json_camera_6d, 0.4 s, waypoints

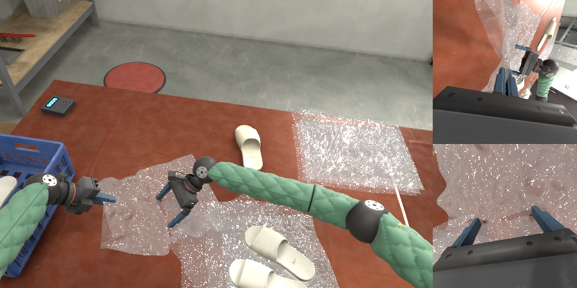R -174 228 1137, -67 68 28, -43 -67 60, 110. L -326 173 1019, 63 26 74, 64 -70 -30, 2. Camera 1004, 7 -69 -72
{"right": {"position": [-0.174, 0.228, 1.137], "rotation": [-0.597, -0.287, -0.749, -0.434, -0.670, 0.602], "gripper": 0.110}, "left": {"position": [-0.326, 0.173, 1.019], "rotation": [-0.437, -0.665, 0.606, 0.645, -0.701, -0.304], "gripper": 0.002}}

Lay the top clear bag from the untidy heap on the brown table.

{"right": {"position": [-0.174, 0.231, 1.139], "rotation": [-0.602, -0.286, -0.746, -0.435, -0.666, 0.606], "gripper": 0.110}, "left": {"position": [-0.322, 0.170, 1.018], "rotation": [-0.437, -0.665, 0.606, 0.664, -0.693, -0.281], "gripper": 0.000}}
